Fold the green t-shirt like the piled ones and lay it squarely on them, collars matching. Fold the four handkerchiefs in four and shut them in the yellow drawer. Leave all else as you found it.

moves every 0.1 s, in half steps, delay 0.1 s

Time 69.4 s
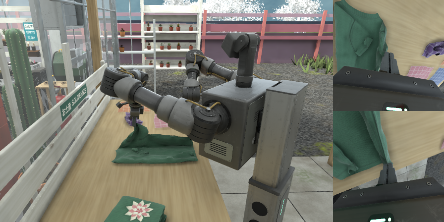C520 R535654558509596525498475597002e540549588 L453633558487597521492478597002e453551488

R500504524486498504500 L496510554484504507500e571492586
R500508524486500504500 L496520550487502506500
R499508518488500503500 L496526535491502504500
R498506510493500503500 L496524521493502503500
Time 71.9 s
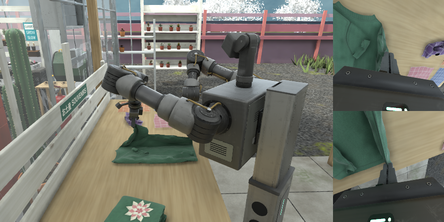C520 R535655557510596527498473596002e536550583 L452635555489595528493471596002e445552476

R501506478514500496500 L502514455516496493500
R501508478512500497500 L503516457516498493500
R501510478512500497500 L501520458519498494500e470526424
R500510480509502496500 L501524458519498494500
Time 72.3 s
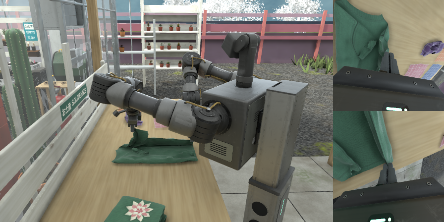C520 R535656553512593535498465593002e530553572 L452638545492592539489460591002e438558461

R501510482507500497500 L502526460517498494500
R500510485506500499500 L501528462515498495500
R501512487506500499500 L501532467516498493500
R501512488505500498500 L499534468516498493500
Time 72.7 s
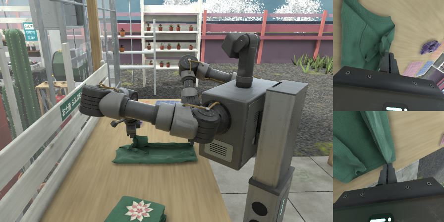C520 R535659549514590540497460591002e526556565 L452644537494586550486450585002e434566446

R501512488505500498500 L499536468515496495500
R501512488 L502536471514498496500
R502514490504500498500 L501538473514498496500
R501514493504500498500 L502538475514498496500
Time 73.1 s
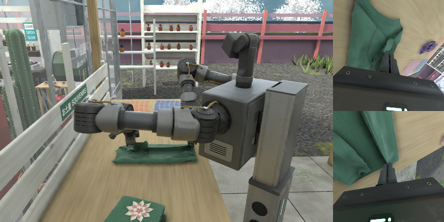C520 R535661547515589543497457590002e524559560 L452651531497581559483442579002e433576434

R499512494 L500534480509498496500
R500508496503500501500 L501524487507500497500
L500512496
hold
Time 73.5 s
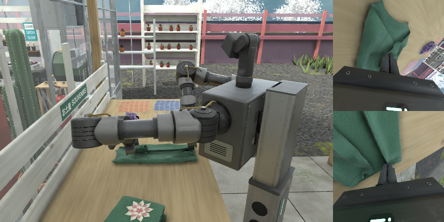C520 R535664545516588545497455589002e523561557 L452658527498577564481437575002e434583427

L500500500
hold
hold
hold
R498500501500502500500 L502508499
